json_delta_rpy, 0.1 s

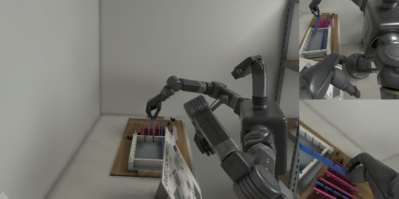R 563 -259 128, 2 1 -100, 97 22 2, 0, tips 15 41 124, 25 55 125, 6 55 125, -10 43 56, -22 42 51. L 187 278 202, -58 4 -81, -36 89 30, 96, tips 15 12 123, 21 -106 124, 4 -106 125, -13 -107 122, -28 -104 102. Base. Camera 196 1338 659, 23 -94 -25, -97 -25 4

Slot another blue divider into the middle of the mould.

{"right": {"position": {"x": -6.1, "y": 22.5, "z": 0.1}, "rotation": {"roll": 0.3, "pitch": -0.2, "yaw": 0.0}}}
